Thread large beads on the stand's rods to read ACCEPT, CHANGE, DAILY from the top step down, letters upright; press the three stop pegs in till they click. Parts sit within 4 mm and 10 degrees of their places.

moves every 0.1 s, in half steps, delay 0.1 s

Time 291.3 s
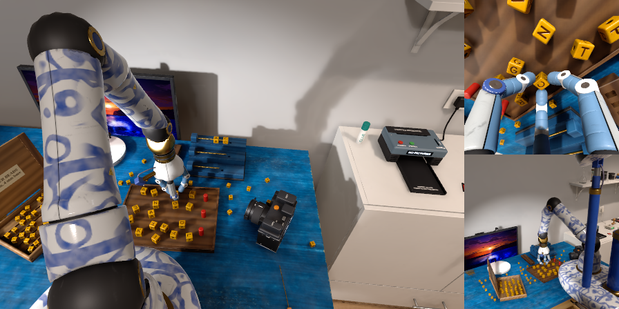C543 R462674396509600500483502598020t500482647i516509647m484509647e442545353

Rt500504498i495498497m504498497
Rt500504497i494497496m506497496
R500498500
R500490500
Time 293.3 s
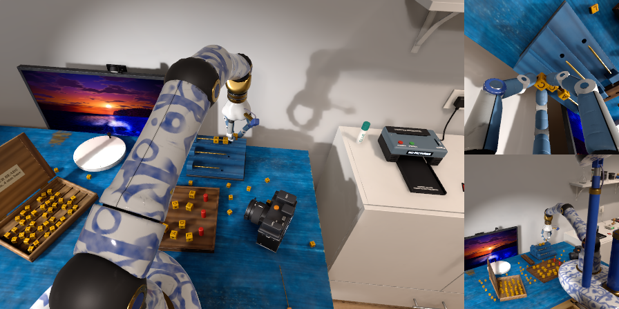C543 R509652441500600507401501486018t500483646i514508646m485509647e484564363

hold
Ri495498498m506497497
hold
hold
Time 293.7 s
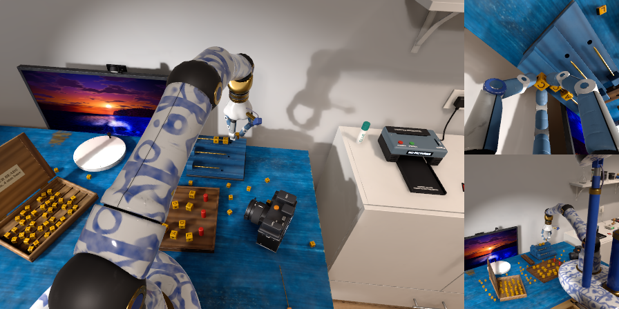C543 R509652442500600509401502484018t500483646i514508646m485509646e485565363

R499504498
R497510500
R497518503
R497526503498500501500
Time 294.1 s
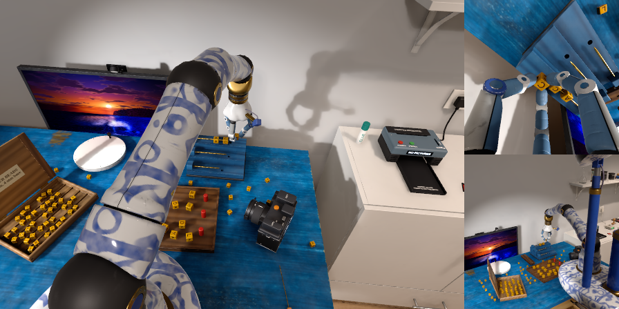C543 R509653442500600509401502484018t500483646i514508646m485509646e485565363

R498524501
R498518501
R496510501
R493504501
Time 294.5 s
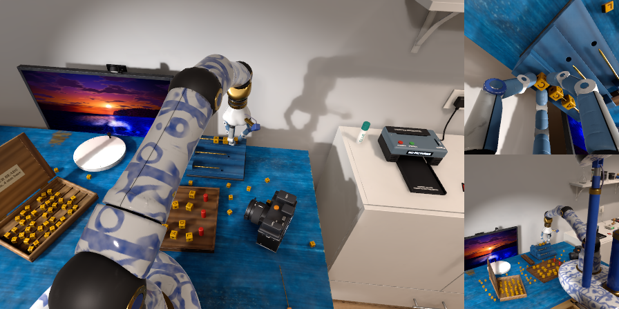C543 R508658443500600508401501484018t500483646i514508646m485509646e486569365

R487500500
R482498500
R480498501
R480500501
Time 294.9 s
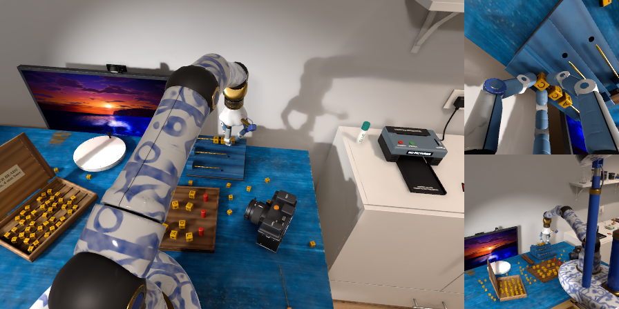C543 R505658443500600508401501484018t500483646i514508646m485509646e484568365

R480500501
R481498503
R487498500
R493500501
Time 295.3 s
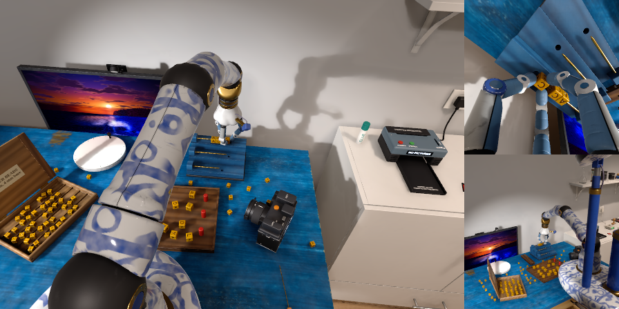C543 R501658444500600508401501484018t500483646i514508646m485509646e482567365

hold
hold
hold
Rt500503499i497498498m504498498
Rt500501500i499499500m501499500
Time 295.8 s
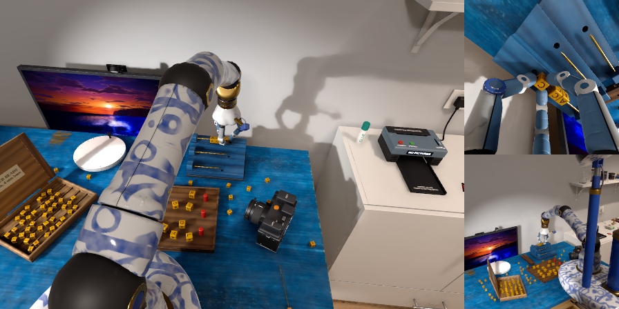C543 R501658444500600508401501484018t500483646i514508646m485509646e482567365

Rt500499500i501500500m499500500
Rt500499500i501501500m499501500
Rt500498500i501501500m498501500
Ri501501500
